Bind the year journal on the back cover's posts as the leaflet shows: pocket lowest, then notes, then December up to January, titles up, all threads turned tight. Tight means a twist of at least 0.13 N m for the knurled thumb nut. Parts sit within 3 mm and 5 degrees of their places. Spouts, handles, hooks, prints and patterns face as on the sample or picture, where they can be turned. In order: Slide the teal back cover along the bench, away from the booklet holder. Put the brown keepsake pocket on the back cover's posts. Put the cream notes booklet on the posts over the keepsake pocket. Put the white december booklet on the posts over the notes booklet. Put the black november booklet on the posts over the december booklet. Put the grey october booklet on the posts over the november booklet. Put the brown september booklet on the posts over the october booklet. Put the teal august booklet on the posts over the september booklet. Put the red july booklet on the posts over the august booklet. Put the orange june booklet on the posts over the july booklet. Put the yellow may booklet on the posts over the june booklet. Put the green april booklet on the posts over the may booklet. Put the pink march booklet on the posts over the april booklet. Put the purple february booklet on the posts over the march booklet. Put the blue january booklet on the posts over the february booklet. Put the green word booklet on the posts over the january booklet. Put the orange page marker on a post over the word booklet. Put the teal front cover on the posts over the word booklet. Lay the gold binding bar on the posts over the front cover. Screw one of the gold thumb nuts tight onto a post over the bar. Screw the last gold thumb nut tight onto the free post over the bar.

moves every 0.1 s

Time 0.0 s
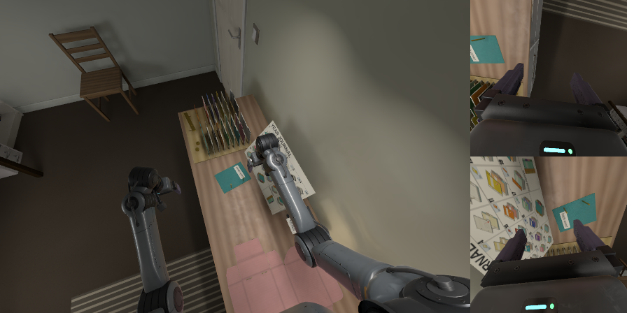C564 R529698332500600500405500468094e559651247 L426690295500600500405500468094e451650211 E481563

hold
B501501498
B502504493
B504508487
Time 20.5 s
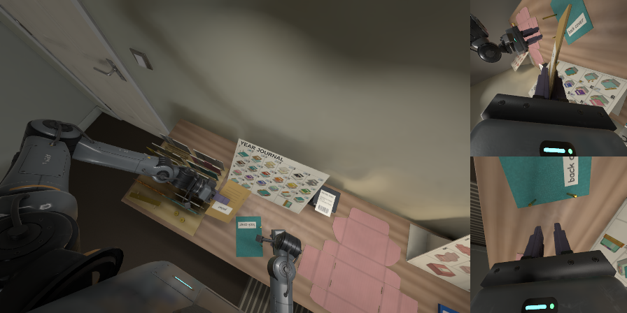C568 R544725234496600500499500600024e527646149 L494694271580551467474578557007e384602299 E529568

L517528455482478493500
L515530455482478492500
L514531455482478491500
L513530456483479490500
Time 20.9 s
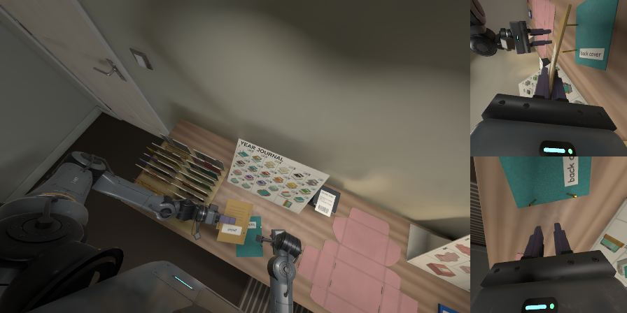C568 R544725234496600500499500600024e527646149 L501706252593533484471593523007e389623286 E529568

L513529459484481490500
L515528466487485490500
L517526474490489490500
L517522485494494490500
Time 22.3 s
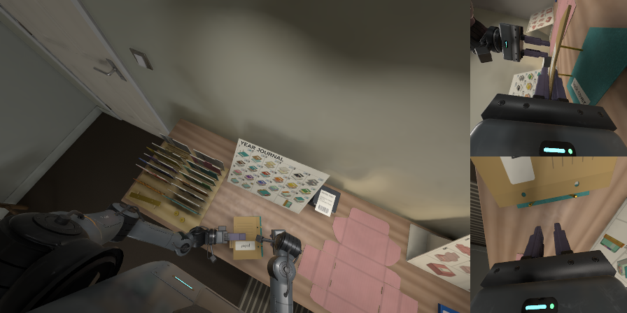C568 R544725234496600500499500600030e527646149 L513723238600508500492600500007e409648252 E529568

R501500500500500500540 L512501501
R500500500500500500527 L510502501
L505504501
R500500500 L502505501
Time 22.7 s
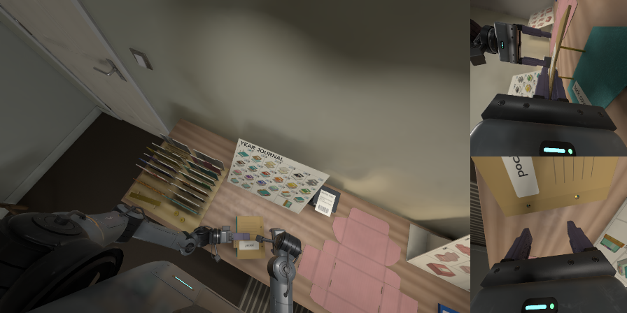C568 R544725234496600500499500600071e527646149 L517724238600508500492600500007e412649251 E529568

L500506500
L500507499
L500511499500500503500e507502500
L501514500500500507500e505501505
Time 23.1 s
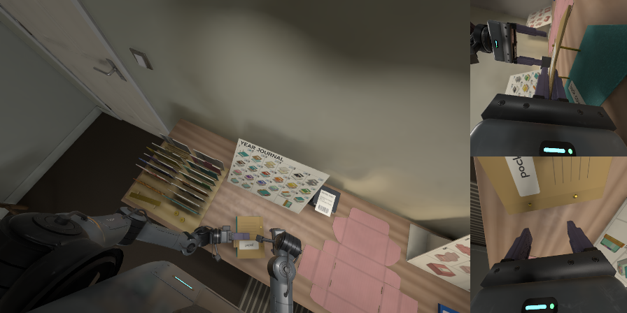C568 R544725234496600500499500600071e527646149 L517728238599510500490599500007e414650250 E529568

L502514501500500508500
L501514500500500508500
L500516499500500506500
L500517500
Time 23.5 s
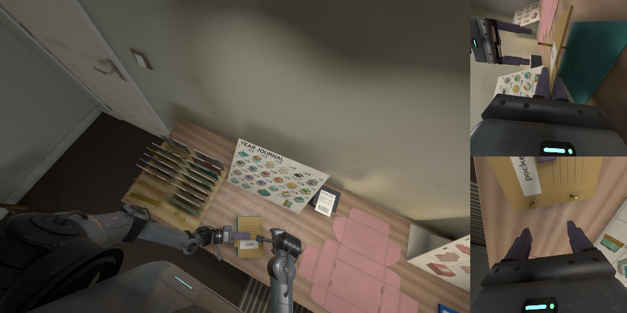C568 R544725234496600500499500600071e527646149 L518734238598521500479598500007e416650251 E529568

L500511500
L500504499
hold
hold
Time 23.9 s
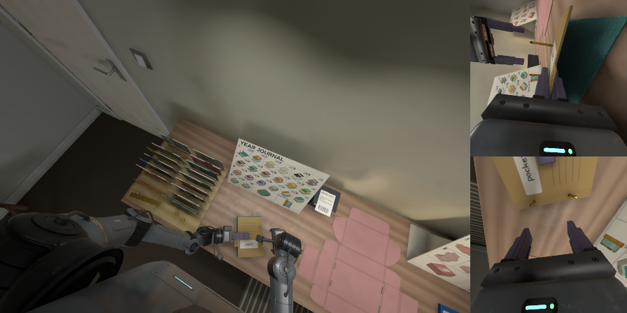C568 R544725234496600500499500600071e527646149 L518737238598521500479598500007e419651249 E529568

R494500502 L500499500500500500514
R487500503
R478500505500501500500
R471500507
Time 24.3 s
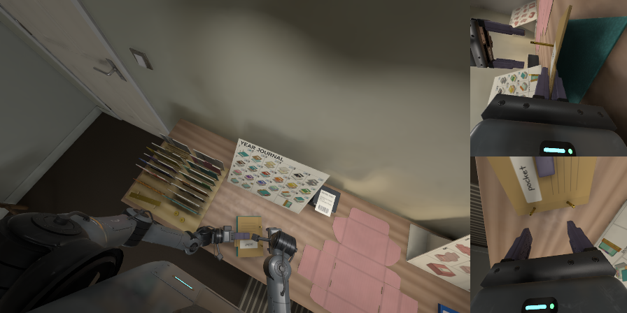C568 R539725235496600500500500600071e530647149 L518737238598521500479598500007e418651249 E529568

R469502508
R473505506
R483509504
R493512502 L499500500
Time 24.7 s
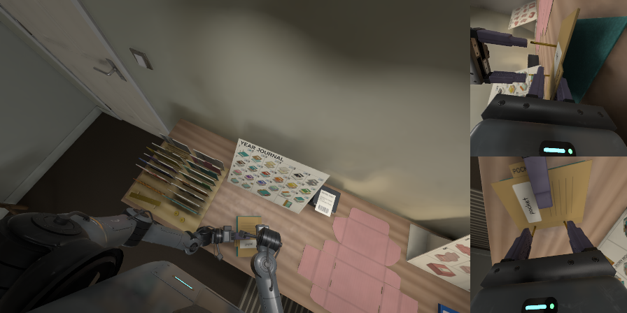C568 R528727238496600500500500600071e532648152 L517737238598521500479598500021e418651249 E529568

R498511501 L495500500
R500508500 L489501500
L479501500
L470499500
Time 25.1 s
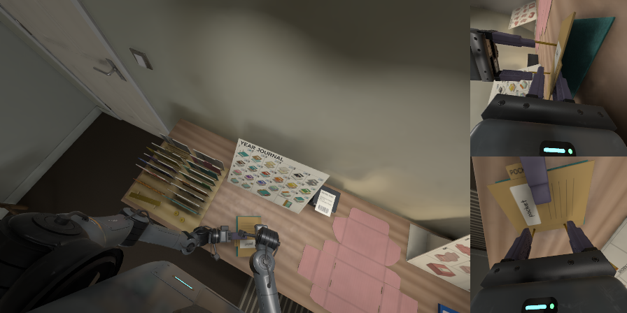C568 R527731238496600500500500600071e530648153 L513737238598521500479598500021e415650249 E529568

R500500500 L463498501
L461495501501500499500e475492505
L466485504503501499500e473489513
Re504500500 L475474507506501499500e469483522
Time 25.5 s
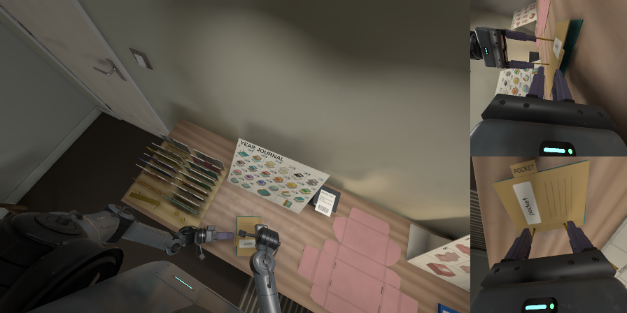C568 R528731238496600500500500600071e530648153 L496734239598521500479598502021e403646252 E529568

R499497501 L485461512509502498500e468478531
R500493500 L493451514511503498500e469474538
R502489500500501500500 L495447518512503499500e471469539
R506487498 L494449520513504500500e474465537
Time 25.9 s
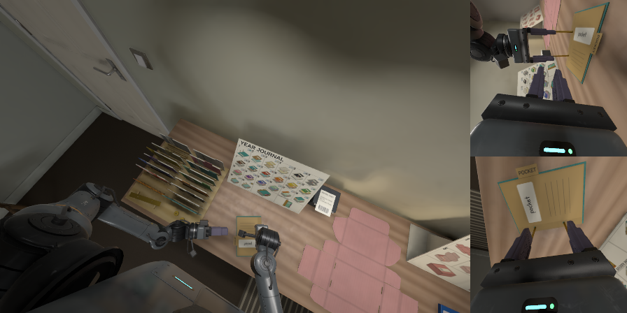C568 R528728238496600500501500600071e532648152 L491714245598520499481596518021e389635268 E529568

R515490496 L488458524512507503500
R525494495 L480470530512509507500
R530498495 L471482538512512512500
R530500494 L465491541511514515500
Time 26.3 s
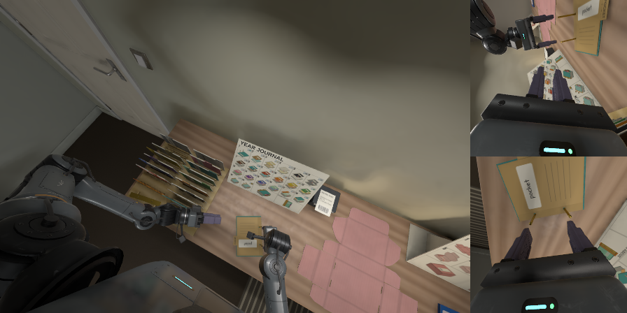C568 R537725236496600500501500600071e530647150 L483700258594531491474588539021e378615283 E529568

R524500495 L461495544512515515500
R516499497 L460496544512516515500
R507500498 L460496546512516516500
R502500500 L460496546513517516500
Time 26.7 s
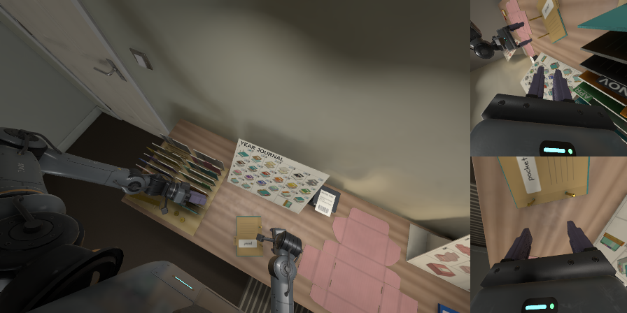C568 R545725235496600500501500600071e527646150 L465698278580555479467572561021e369593290 E529568

L459496546513518515500
R500500500 L459497547513518514500
L459497547513519514500
L459496547514519514500
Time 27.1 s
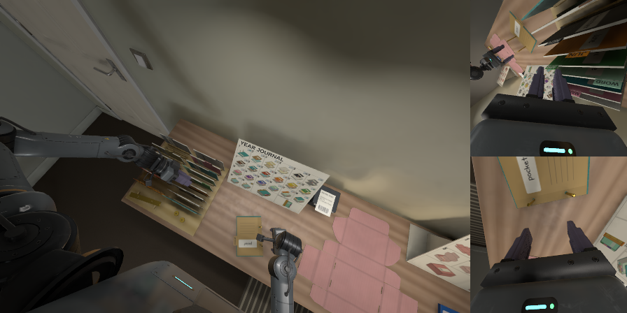C568 R545725235496600500501500600071e527647150 L447696298559576473473550582021e367582290 E529568

L459495549514519514500
L459496549514520514500
L460496549514521513500e509495512
L460497549514522513500
